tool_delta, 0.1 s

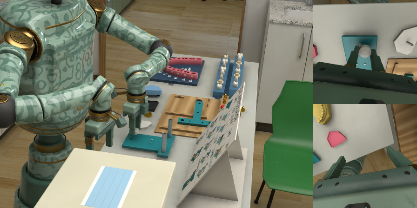R -138 853 1400, 0 100 0, -40 0 -92, 110. L -38 922 1679, 0 100 1, 43 -1 90, 30. Base. Camera 974, 2 44 90, 100 -4 0

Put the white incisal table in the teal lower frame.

R500500500 L501480507501500500490 B500500500
